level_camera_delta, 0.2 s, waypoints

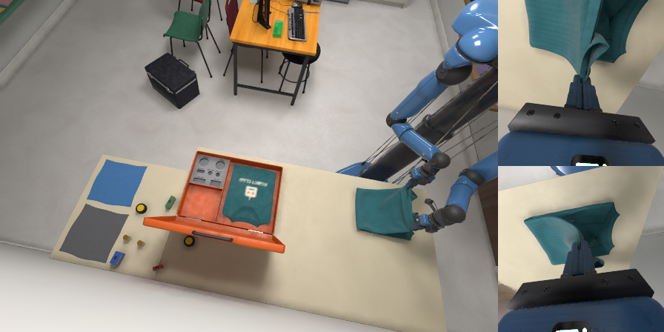R 922 1162 463, -3 99 -17, 99 0 -17, 4. L 882 1164 242, -8 100 -5, 98 7 -18, 6. Base. Camera 1377, 5 90 43, 100 -5 0

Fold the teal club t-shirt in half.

R498500500500500500496 L498500500500500500501 B500502500
